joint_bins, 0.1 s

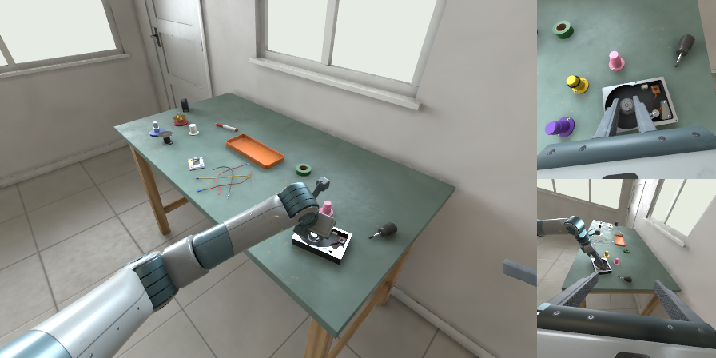R joints 3 36 49 136 -94 92 -20, 469 -416 267, 78 48 -40, 56 -82 11, 128. L joints 52 8 -60 91 -149 83 36, 694 -86 26, 47 -25 -85, -47 -88 0, 32. Torso joints 693. Camera 141 5 633, 80 7 -60, 8 -100 0

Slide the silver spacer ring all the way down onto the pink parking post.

128 128 128 128 128 128 128 255 128 128 128 128 128 128 128 58 128
